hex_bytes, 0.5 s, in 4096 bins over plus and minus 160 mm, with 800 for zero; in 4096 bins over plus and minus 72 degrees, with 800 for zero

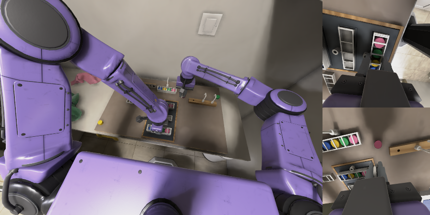R 131 528 412, 1 100 0, 98 -1 -18, 12. L -13 575 207, 0 100 0, -17 0 -99, 35. Base. Head 9 59. Camera 629, 0 86 52, 100 0 0

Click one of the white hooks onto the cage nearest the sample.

72142084A8047F980EFFF800800800800800800B0F800800800800800
